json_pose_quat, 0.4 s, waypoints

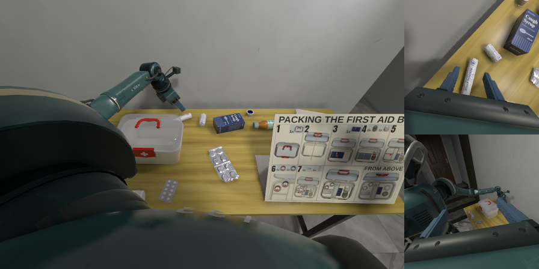R 392 -104 1251, -31 94 -9, 95 32 2, 110. L 533 520 846, 41 -17 -90, -38 -93 0, 54. Base. Head 38 48. Camera 92 48 1354, 53 41 -74, 61 -79 0
{"right": {"position": [0.392, -0.104, 1.251], "rotation": [0.543, -0.428, -0.603, -0.398], "gripper": 0.110}, "left": {"position": [0.533, 0.520, 0.846], "rotation": [0.044, 0.955, -0.187, 0.225], "gripper": 0.054}, "base": [0.000, 0.000, 0.000], "head": [0.658, 0.840]}

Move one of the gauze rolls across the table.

{"right": {"position": [0.391, -0.104, 1.251]}, "left": {"position": [0.532, 0.518, 0.825], "rotation": [0.042, 0.957, -0.192, 0.211]}}
